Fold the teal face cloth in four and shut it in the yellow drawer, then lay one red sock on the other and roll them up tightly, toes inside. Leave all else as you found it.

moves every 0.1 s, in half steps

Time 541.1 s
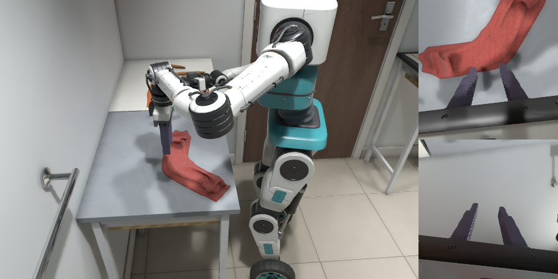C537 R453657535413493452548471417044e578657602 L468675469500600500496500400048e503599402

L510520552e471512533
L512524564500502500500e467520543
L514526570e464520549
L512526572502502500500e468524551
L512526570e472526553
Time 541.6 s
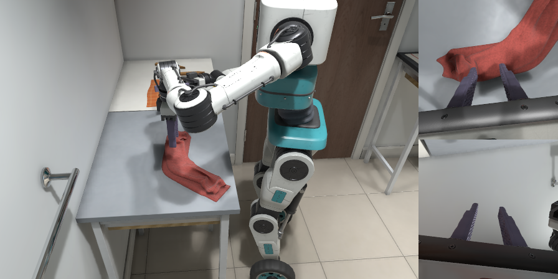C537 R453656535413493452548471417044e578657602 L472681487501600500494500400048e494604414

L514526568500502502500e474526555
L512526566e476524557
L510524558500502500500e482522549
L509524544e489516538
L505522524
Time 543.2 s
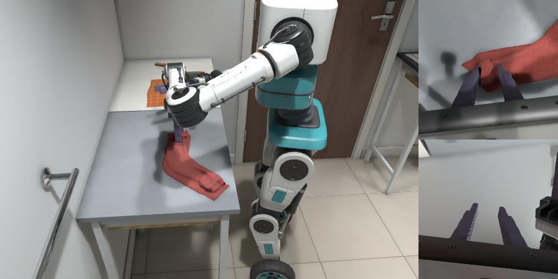C537 R453656535413493452548471417044e578657602 L475690503500600500492500400039e488612430

L500506500500500500500
hold
hold
R500500500
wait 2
L500506498502500500490
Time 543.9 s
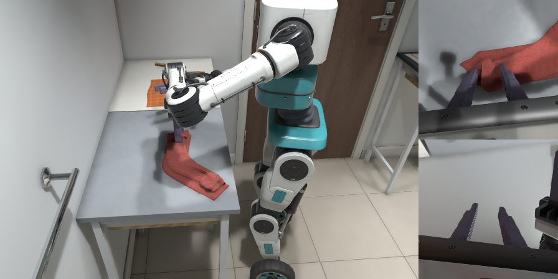C537 R453656535413493452548471417044e578657602 L475690503500600500492500400048e488612430

L500506498502500500490
L500506496500500498490
L500506496500500498490
L502506500500500500490
L502506500500500500490
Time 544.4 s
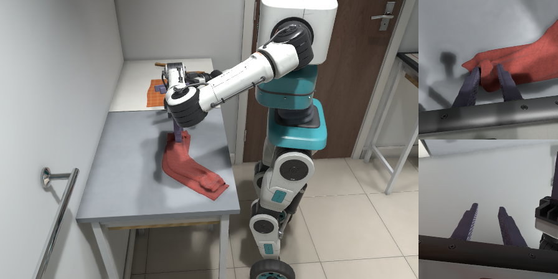C537 R453656535413493452548471417044e578657602 L475690503500600499493499400038e488612430

L502506500502500500490
L500506500502500500490
L500506500502500498490
L502506500500500498490
hold
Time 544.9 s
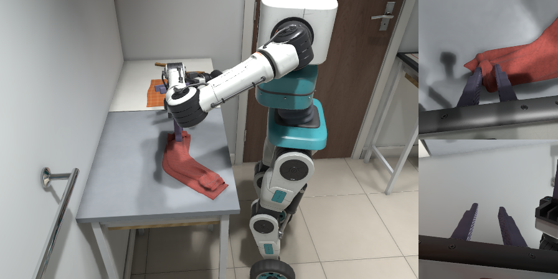C537 R453656535413493452548471417044e578657602 L475690503500600500493500400020e488612430

L500506500502500500490
L500506500502500500490
L500506500500500500495
L502506500500500500495
hold
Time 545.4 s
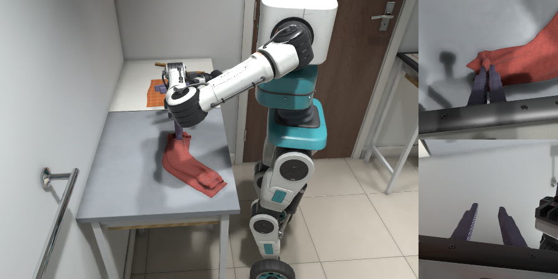C537 R453656535413493452548471417044e578657602 L475690503499600500493500400006e488612430

hold
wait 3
L502498498
L500486500
L496466502500498498500
L488450504500496498500
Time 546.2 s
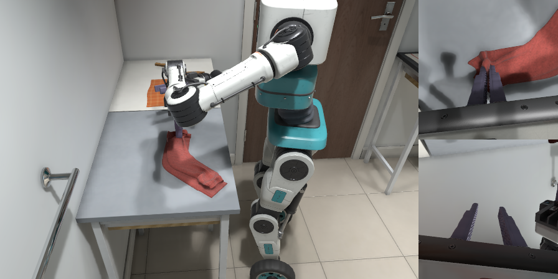C537 R453656535413493452548471417044e578657602 L474686503500600500493500400006e488610430

L474442511500490500500
L457440519500484500500
L445442526500480500500
L437442530500478500500
L435442532500476500500e479466545
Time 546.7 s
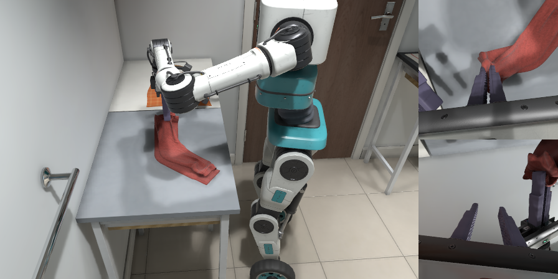C537 R453656535413493452548471417044e578657602 L462670509501600500508500400006e484604437

L435444534500474502500e480466547
L437448540500474502500e482468557
L441454544500472502500
L446458550500470502500
L452464555500472502500
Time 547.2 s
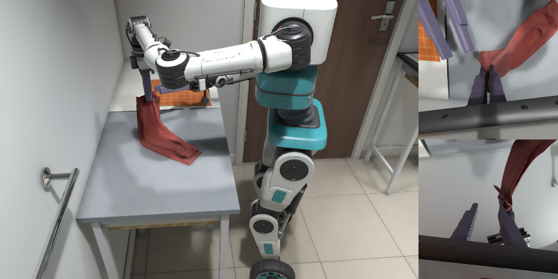C537 R453656535413493452548471417044e578657602 L446657520501600500534499406006e479595454

L464472551500476502500
L479480541500480502500
L499486530502488502500
L517494525502494500500
L531498523
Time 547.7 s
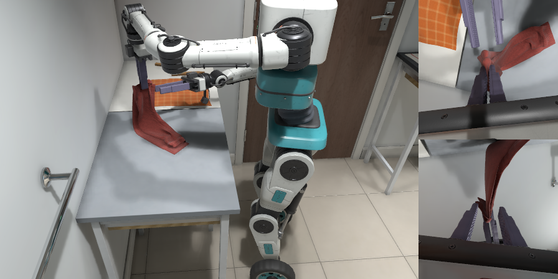C537 R453656535413493452548471417044e578657602 L442651531500600500548500412006e479592466

L541500523
L541502521
L537502519
L530500515
L520500511
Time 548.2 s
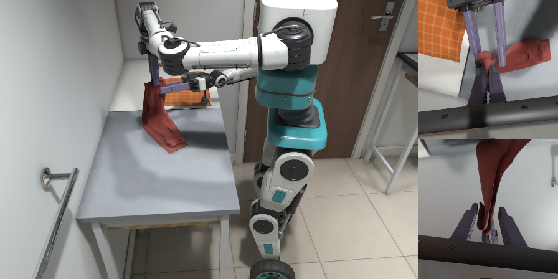C537 R453656535413493452548471417044e578657602 L452651537500600500548500412006e479593467

hold
L502500502
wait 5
R500500500500500500460
R500500500500500500460
R500500500500500500460
hold
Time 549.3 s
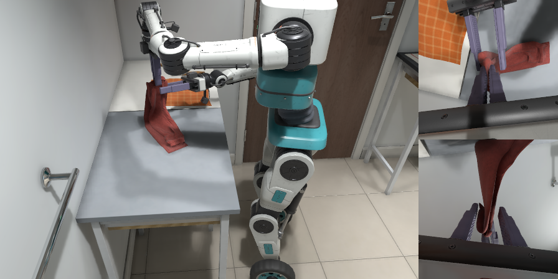C537 R453656535413493452548471417044e578657602 L453651537500600500548500412006e479594467

hold
R500500500500500500477
hold
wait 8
L500500502500500500512
hold
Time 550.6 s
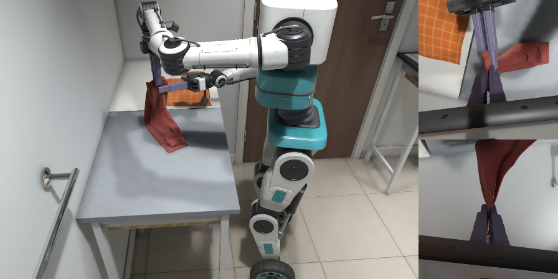C537 R453657535413493452548471417007e578657602 L454651537501600500548499412006e480593468

hold
hold
hold
L500498498
L500492498
L502482496502500502500e496486492
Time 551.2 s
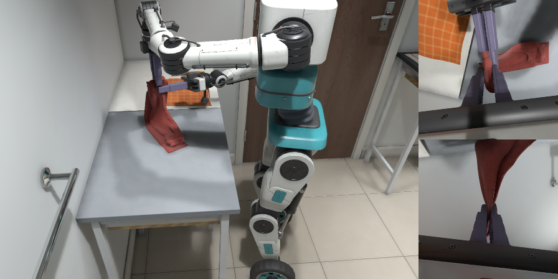C537 R453656535413493452548471417006e578657602 L454651537500600500548500412018e479593467

L508478486504500504500
L517478469510500504500
L526488451516500507500
L532506435520500511500
L536526431522500513500
